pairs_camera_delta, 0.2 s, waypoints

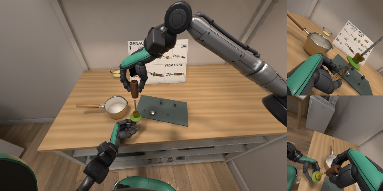R -32 -27 357, 0 76 65, -94 -23 27, 19, tips 15 28 124, 24 62 125, 6 63 125, -10 43 56, -22 42 51. L -41 143 506, 84 -16 51, 49 61 -62, 21, tips 16 -27 124, 20 -61 125, 5 -63 126, -12 -55 122, -28 -59 109. Base. Head 9 41. Camera 521, -1 -69 -72

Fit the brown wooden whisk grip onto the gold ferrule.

R: position x=+0 y=+9 z=-4 rotation rx=-0.4 ry=+0.0 rz=+0.0 grip=-15 thumb thumb_x=+1 thumb_y=+16 thumb_z=-4 index index_x=-2 index_y=-9 index_z=-3 middle middle_x=+0 middle_y=-8 middle_z=-3 ring ring_x=+0 ring_y=+0 ring_z=+0 little little_x=+0 little_y=+0 little_z=+0 | L: position x=+0 y=+0 z=+0 grip=-15 thumb thumb_x=+2 thumb_y=-27 thumb_z=-9 index index_x=-1 index_y=+14 index_z=-4 middle middle_x=+0 middle_y=+16 middle_z=-9 ring ring_x=+0 ring_y=-3 ring_z=+2 little little_x=+0 little_y=+0 little_z=+0 | base forward=+0 left=+0 turn_left=+0.0
